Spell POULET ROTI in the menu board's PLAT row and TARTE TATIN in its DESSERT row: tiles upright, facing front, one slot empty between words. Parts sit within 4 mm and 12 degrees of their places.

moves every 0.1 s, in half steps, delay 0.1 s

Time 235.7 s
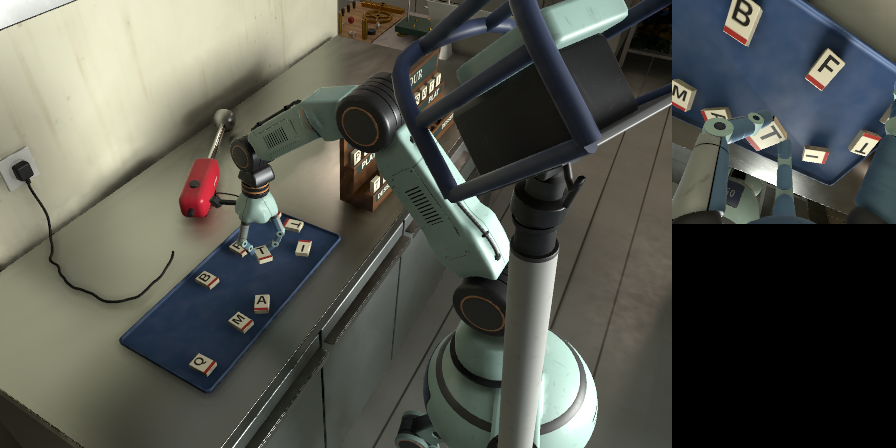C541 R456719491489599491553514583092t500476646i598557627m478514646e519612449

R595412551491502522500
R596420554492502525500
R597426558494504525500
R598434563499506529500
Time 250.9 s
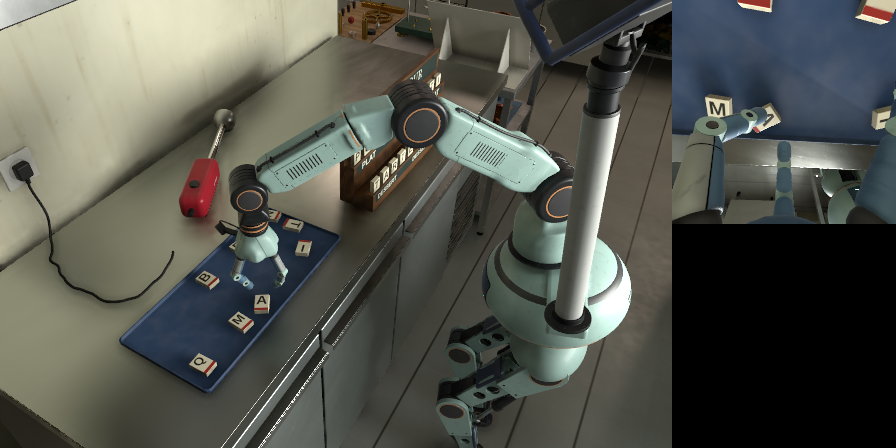C541 R456728466500600500584500555101t500469647i598557626m472516646e535635480

hold
R500500500
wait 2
R499506498
R497510495500498500500
R496520493
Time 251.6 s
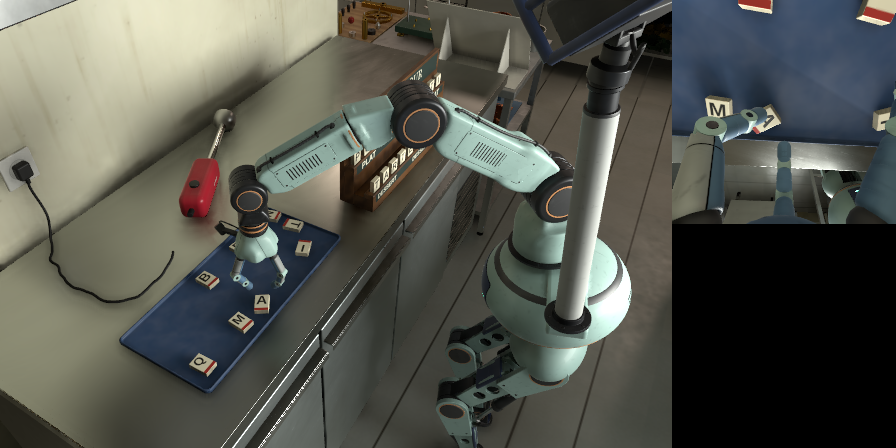C541 R455729466500600500584500555101t500469647i598557626m472516646e535635480

R496526493502496500500
R498532493
R499532496
R500524500
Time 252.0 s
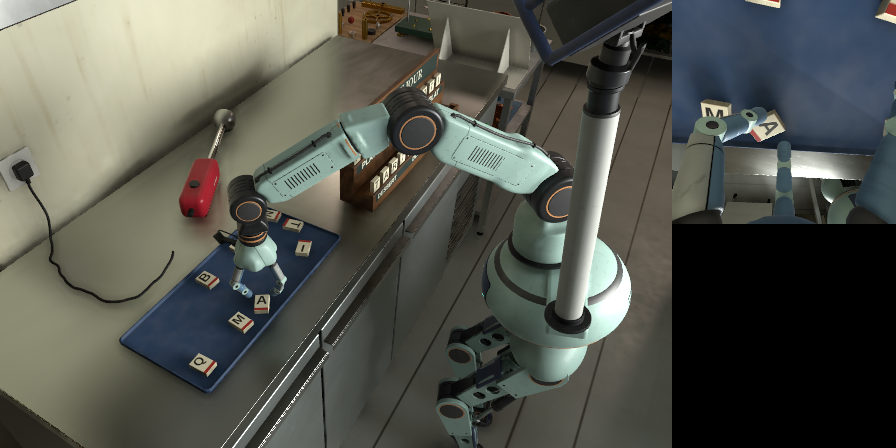C541 R455734465500600501582500557101t500469647i598557627m472516646e533638479

R500514500
R500506500
hold
hold
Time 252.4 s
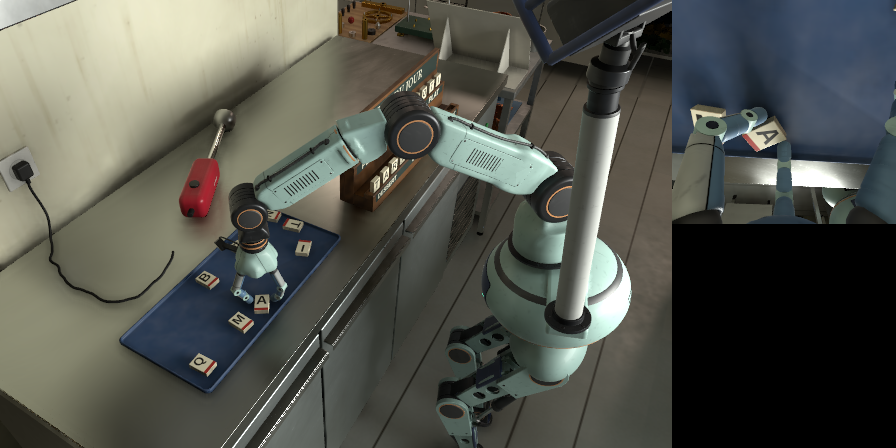C541 R455737464500600501582500557101t500469647i598557627m472516646e532640479

Rt500506500m506496500
hold
hold
Rm503498500
Rt500503499m504497500
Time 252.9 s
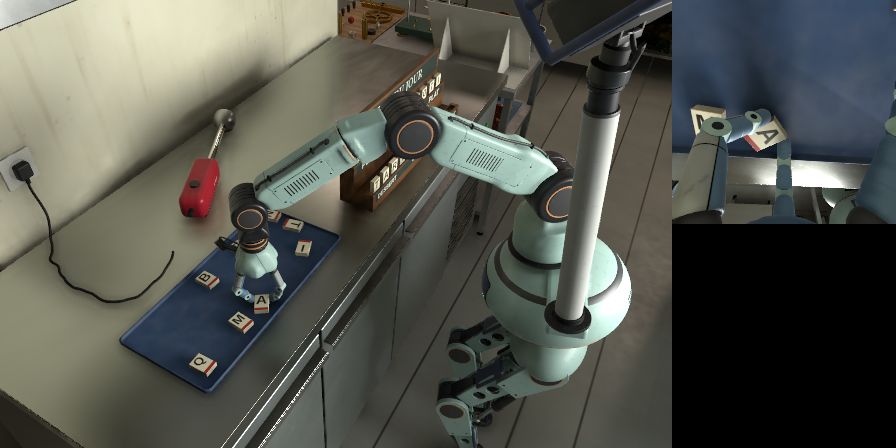C541 R455737464500600501582500557094t500474647i598557626m477514647e532639479

Rt500505498m506496500
Rt500507498m507495499
Rt500508498m507494498
Rm507493497
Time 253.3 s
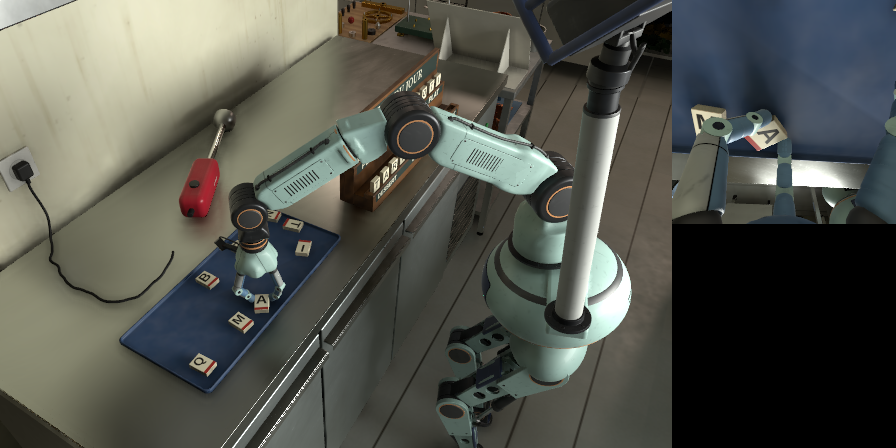C541 R455737464500600501582500557092t500476646i598557626m479514648e532639479

Rm507491495
hold
hold
R501488502
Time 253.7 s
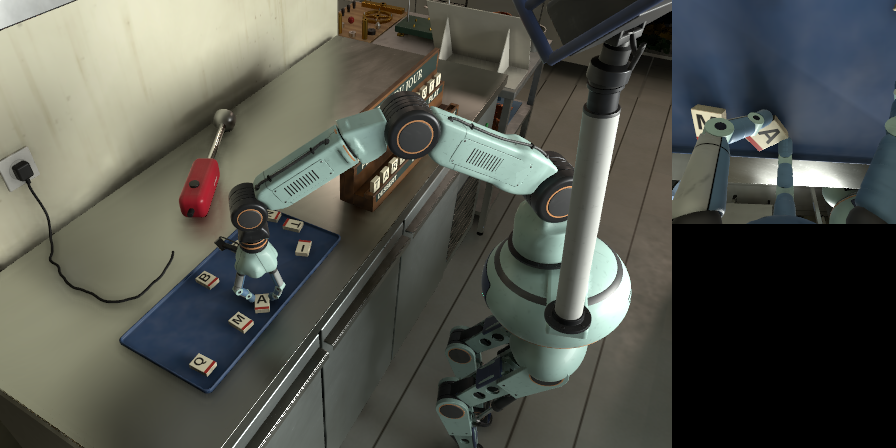C541 R455737464500600501582500557092t500476647i598557626m479514647e532640479

R506472508498498501500
R516448520491490502500
R527430533486480499500
R539416551474466498500
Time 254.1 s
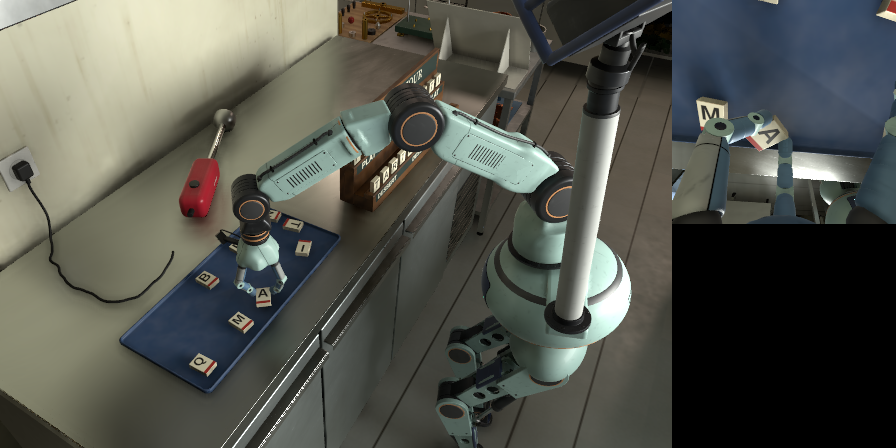C541 R457729467499600497579503561092t500476647i598557627m479514647e537631483

R551410564465454500500
R562410575464456504500
R571412581465462508500
R578418585466468512500
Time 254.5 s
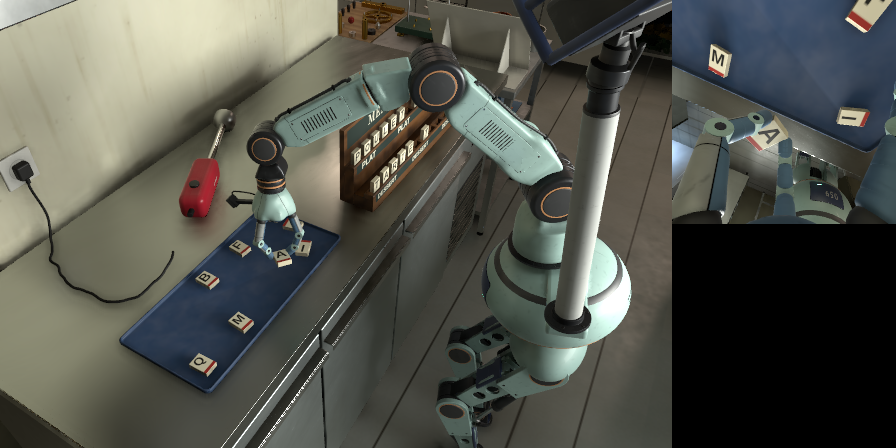C541 R467713478501597477560518578092t500476647i598557627m479514647e546620493

R581424589467474519500
R583430592470480524500
R585438592473484526500
R587444593476488531500
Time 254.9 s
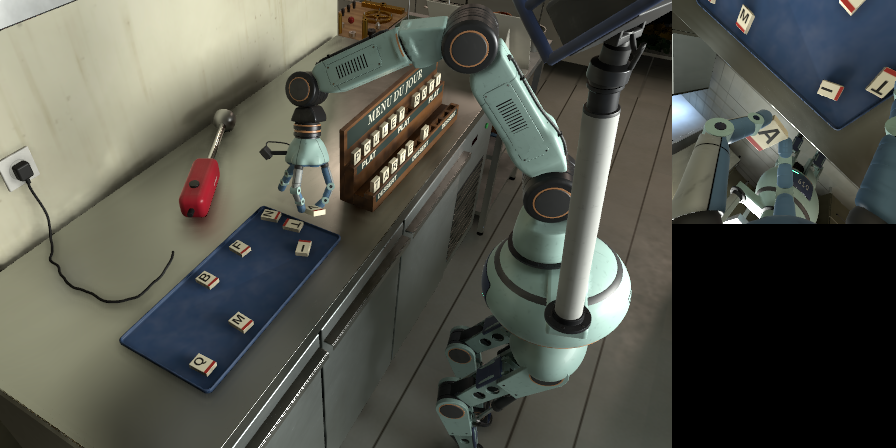C541 R486694499493587452537547580092t500476647i598557627m479514647e568605505

R587450593481494537500
R587456591485502538500
R589462591488506540500
R587468591496510544500
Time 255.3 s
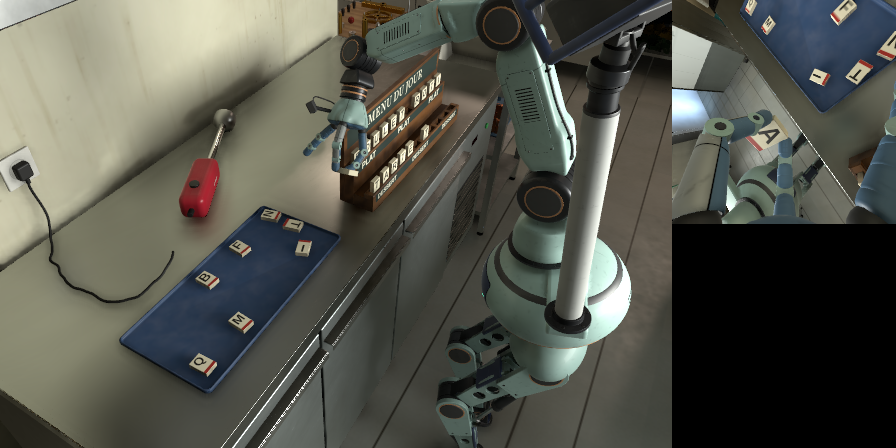C541 R504684518471575441519565573092t500476647i598557627m479514647e585598507

R585472590499514545500
R586478588506518545500
R584484588510522545500
R584488586516526545500
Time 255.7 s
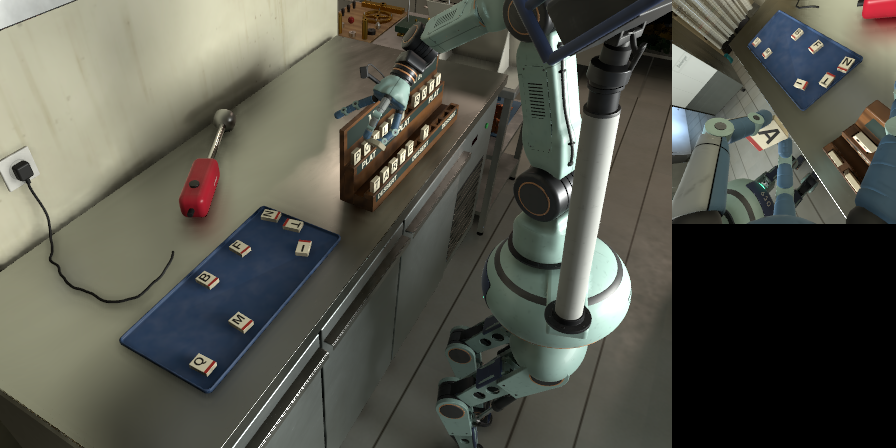C541 R522677538440560447504568573092t500476647i598557626m479514647e595595505

R584494588520528544500
R583498590527530543500
R583504592531534540500
R582510594536536539500
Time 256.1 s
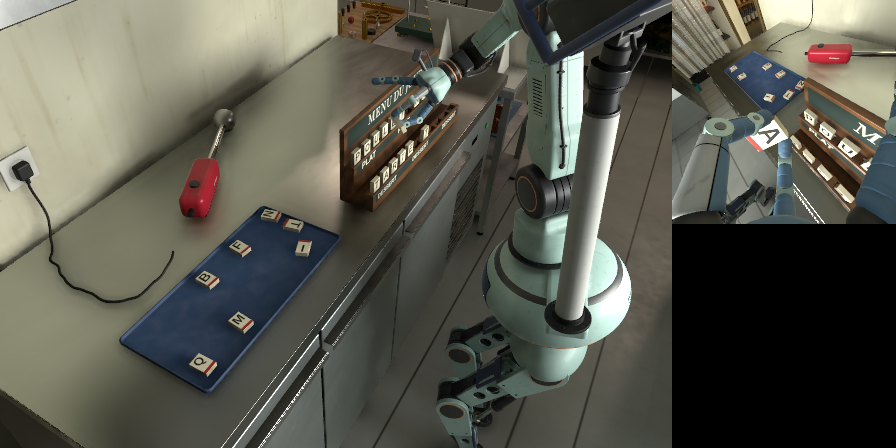C541 R539675557414542472500555584092t500476647i598557626m479514647e599595509

R582516596541536536500
R580526597546536530500
R576532596550536524500
R571542597553538519500
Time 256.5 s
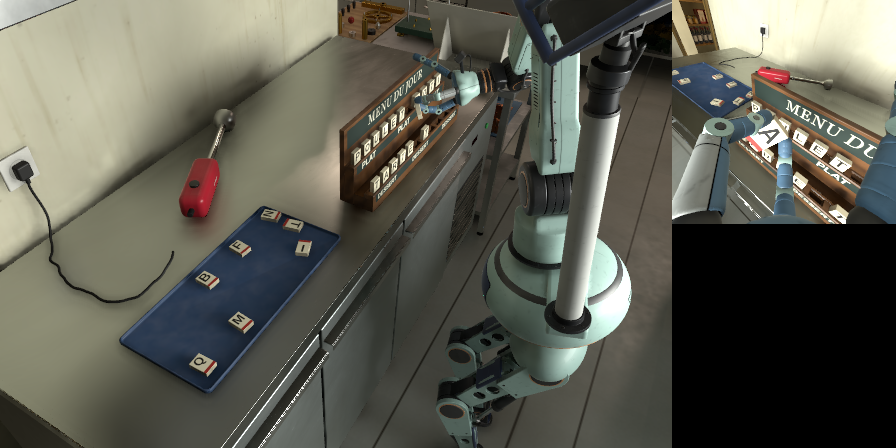C541 R557678579403522507513527595092t500476647i598557626m479514647e605598524

R567550596557538512500
R560562593559536504500
R551570588559534496500
R539574579563534486500
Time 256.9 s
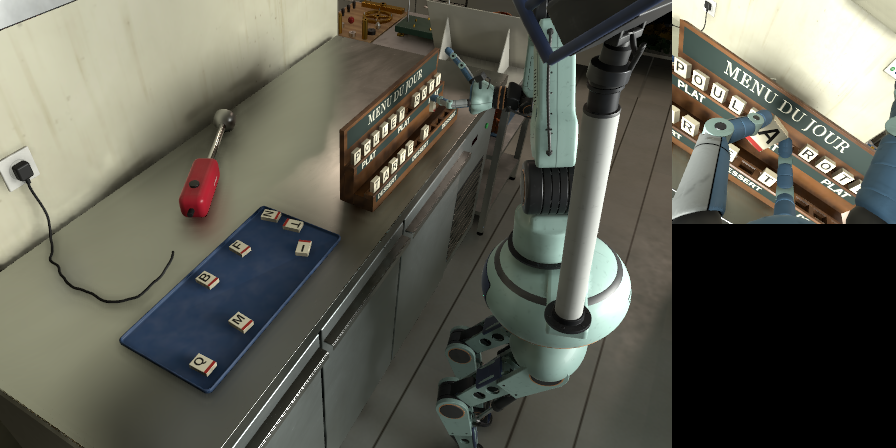C541 R571689600408504538538488592092t500476647i598557626m479514647e612610545

R526580570562534480500
R513580559541524483500
R501578548521512489500
R495558532
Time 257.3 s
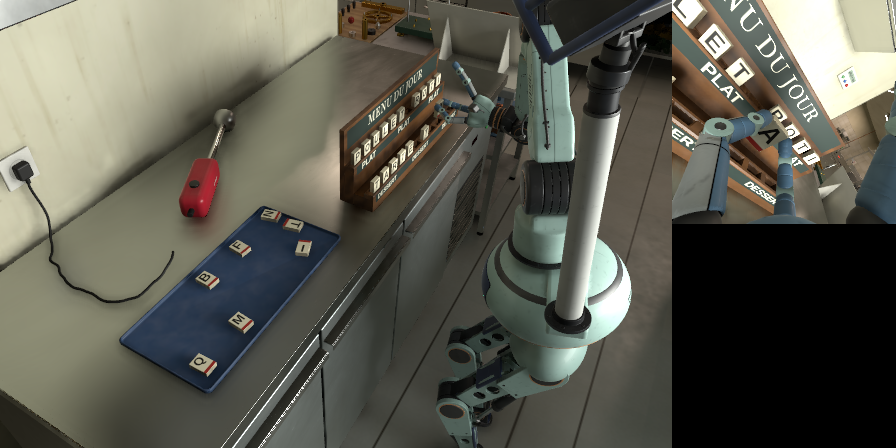C541 R577704615417497556551452571092t500476647i598557627m479514647e614625562

R492536517500500498500
R494516507498498500500
hold
R498502500
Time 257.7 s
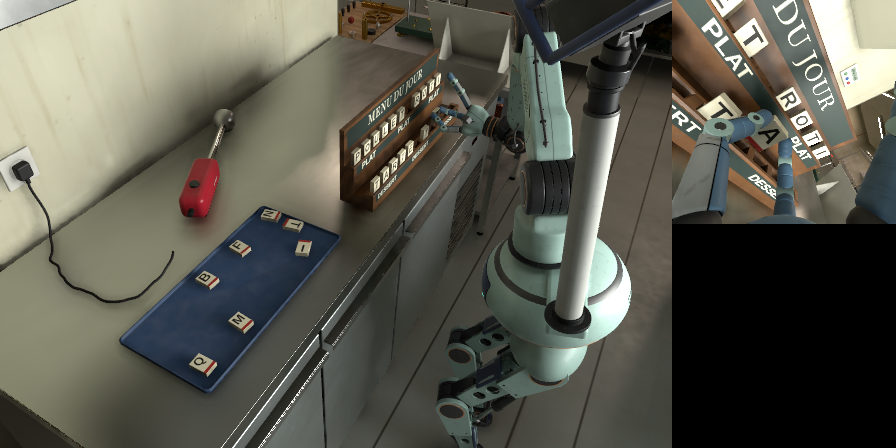C541 R576711619417497556550450571092t500476647i598557627m479514647e613630565

R498502500
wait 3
R500502502
R498506501500498500500
R495510503498496500500
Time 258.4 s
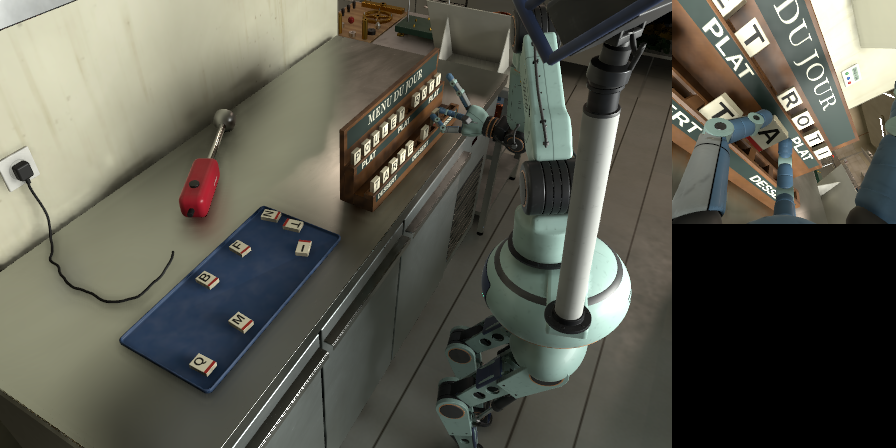C541 R575711619417497556550450571092t500476647i598557626m479514647e613630565

R493514504496494499500
R493518504
R496522501
R500522500
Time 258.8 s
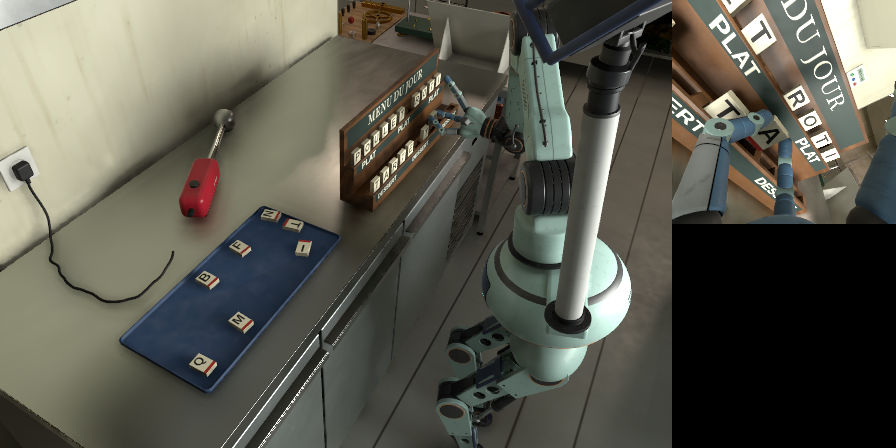C541 R574715619416498554547451573092t500476647i598557626m479514647e613633567

R500518500
R500514500
R500510500
hold
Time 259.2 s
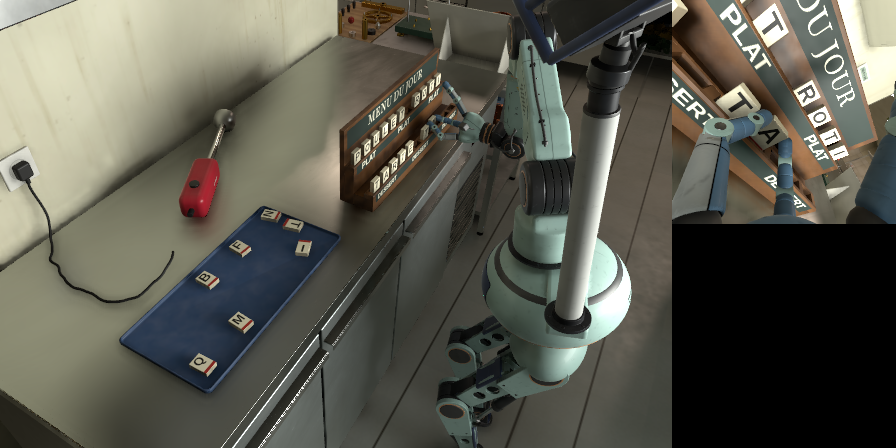C541 R574719619416498554548451573092t500476647i598557627m479514647e613636569

hold
hold
Rt500493500m488507500
Rt500490499m489506499
Rt500488499m490506499
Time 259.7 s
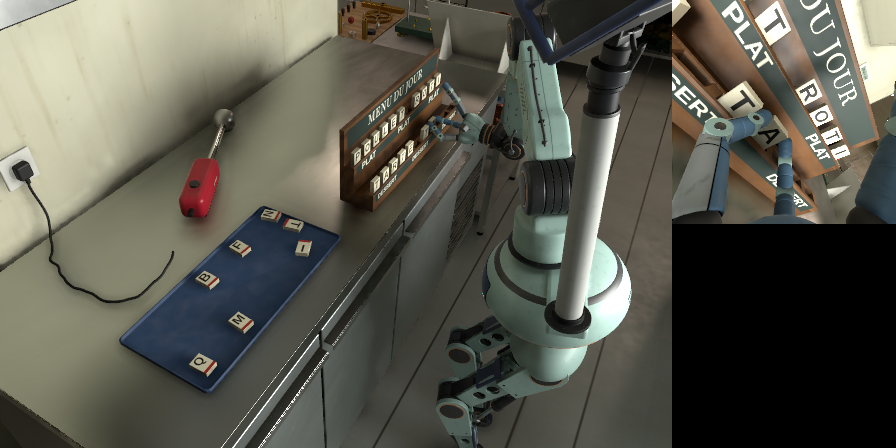C541 R574719619416498554548451573096t500473647i598557626m475516646e613636569

Rt500497500m494504500
Rt500504501m500500501
Rt500510501m502499501
hold
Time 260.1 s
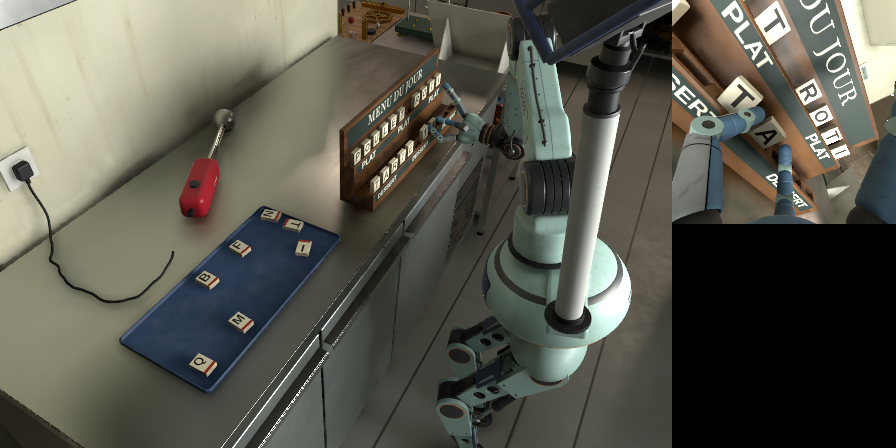C541 R574719619416498554548451573105t500469647i598557626m468520646e613636569

Rm501498500
hold
Rm499499500
hold
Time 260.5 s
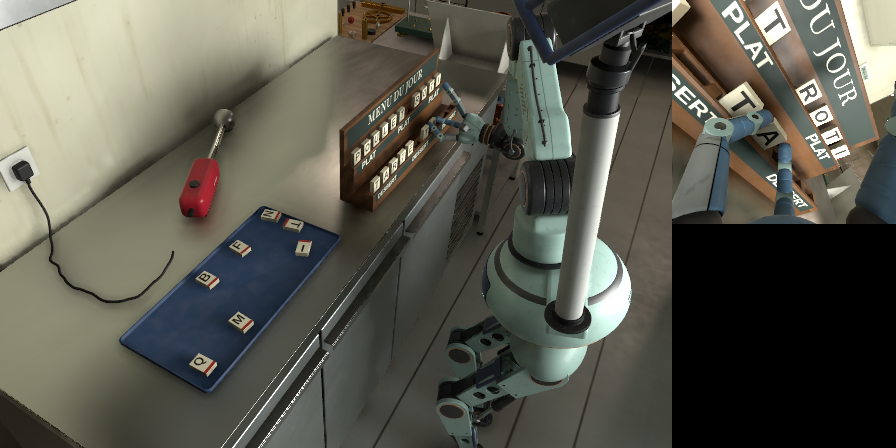C541 R574719619416498554548451573098t500476647i598557627m470518647e613636569

hold
R508498492498502500500
R513492479494502499500
R505482454495490495500
R488474431496476489500
